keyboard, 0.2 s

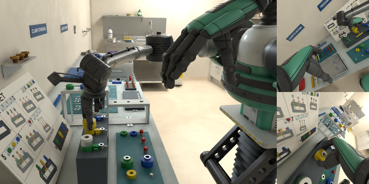R -150 325 659, 0 100 0, -30 0 95, 41, tips 15 19 125, 23 74 125, 7 75 126, -10 41 63, -22 39 57. L 111 104 391, 0 100 0, 99 0 11, 96, tips 15 12 123, 21 -106 124, 4 -106 125, -13 -107 122, -28 -104 102. Base. Camera 483, 1 32 95, 100 -2 0

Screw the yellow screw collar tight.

R> a1 q20 z6 thumb 0 -3 0 index 0 2 0 middle 0 2 0
